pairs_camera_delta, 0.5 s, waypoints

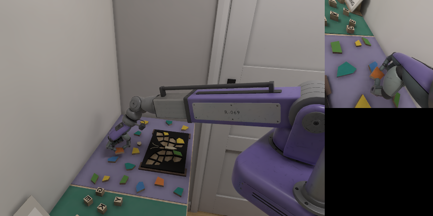R -190 189 940, 3 87 49, -94 19 -28, 8, tips 17 27 104, 17 68 106, 7 32 70, -8 29 64, -17 31 57. Base. Camera 650, 2 -88 -47

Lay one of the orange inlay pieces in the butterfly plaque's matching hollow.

position x=+47 y=+2 z=-16 rotation rx=+3.5 ry=+34.3 rz=+17.6 grip=-8 thumb thumb_x=+0 thumb_y=+5 thumb_z=-2 index index_x=+1 index_y=-6 index_z=-3 middle middle_x=+0 middle_y=+0 middle_z=+1 ring ring_x=+0 ring_y=+0 ring_z=-2 little little_x=+0 little_y=+0 little_z=+1
